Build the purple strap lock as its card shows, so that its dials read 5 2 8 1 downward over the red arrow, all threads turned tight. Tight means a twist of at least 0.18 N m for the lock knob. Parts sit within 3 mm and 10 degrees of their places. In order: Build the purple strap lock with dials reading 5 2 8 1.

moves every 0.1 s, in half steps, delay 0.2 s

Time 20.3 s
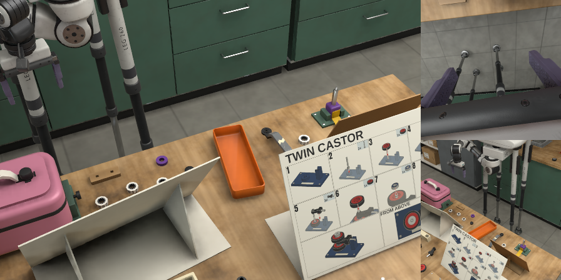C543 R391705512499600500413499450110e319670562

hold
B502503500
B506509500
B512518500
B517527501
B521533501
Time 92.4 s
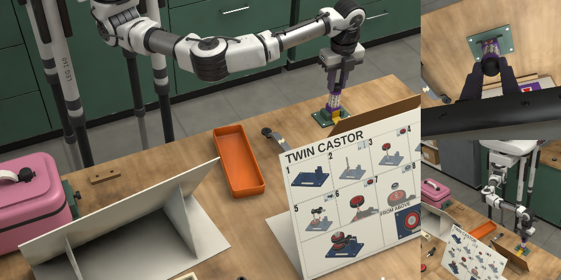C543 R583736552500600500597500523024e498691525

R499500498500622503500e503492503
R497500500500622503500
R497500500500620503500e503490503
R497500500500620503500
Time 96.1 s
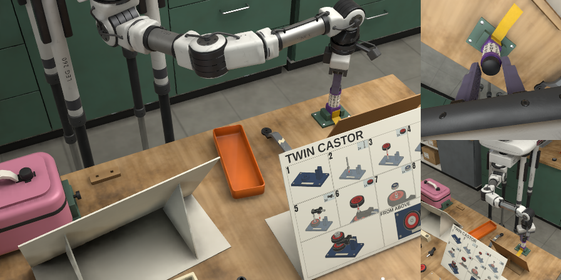C543 R583737552500600500482500402032e497689525

R500500500500380500500e501502502
R500500500502380499500
R500500500502380499500e499502498
R500502500500380500500
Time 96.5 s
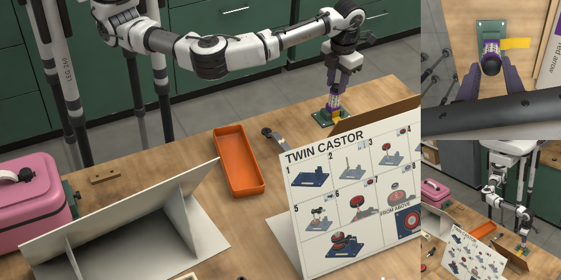C543 R583737552500600500566500425032e498690525

R500500500500380500500
R500500500502380499500e503504500
R499500498502380499500
R499500498502380499500e499500498
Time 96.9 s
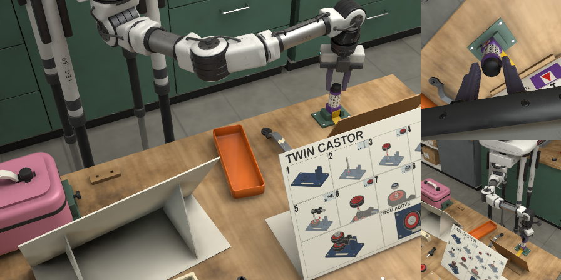C543 R583737552500600500600500505032e498692525

R500500500502380499500
R500500500499388498467
R500500500499430498500
R500500500500474500500
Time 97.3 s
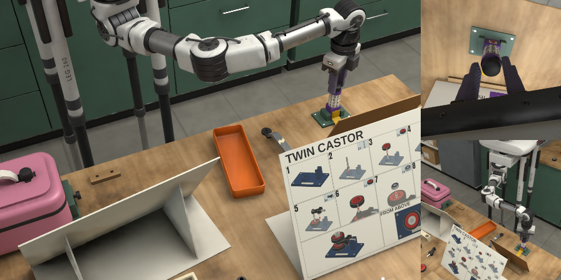C543 R583737552500600500550500587032e498693525

hold
R500500500500508500500e501490502
R500500500500550500500e500494500
R500500500500594500500
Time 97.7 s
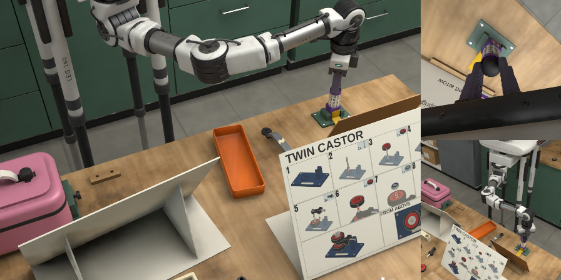C543 R583737552500600500531500595024e498692525

R500500500500616500500e500492500
R500500500500620500500
R500500500498620501500
R500500500498618501500e501494502
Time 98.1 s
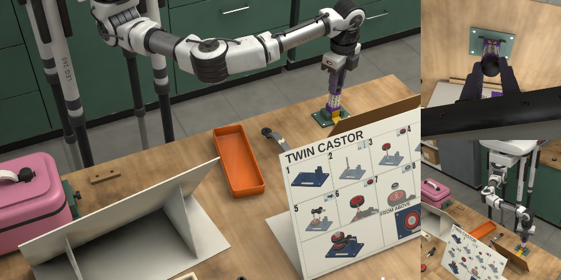C543 R583737552500600500584500554024e498692525

R499500498500618503500
R499500498500620503500e503490503
R499500498500620503500
R499500498500620503500
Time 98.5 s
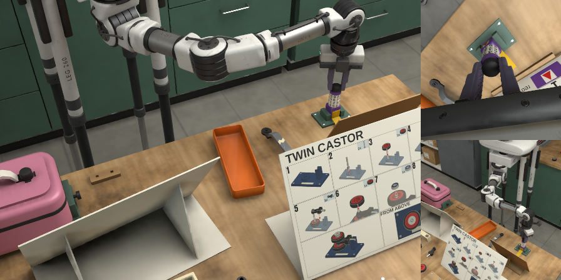C543 R584737552501600500598499480024e498691525

R497500500500620503500e501494502
R497500500500620503500
R497500500500620503500e500488503
R497500500500618503500
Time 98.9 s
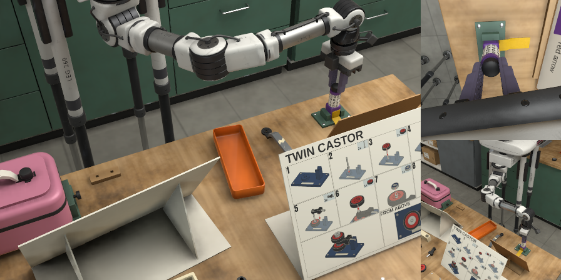C543 R584737552501600500536499407024e498690525

R497500500500618503500
R497500503501620502500e501490502
R497498503501620502500
R497498503501620502500
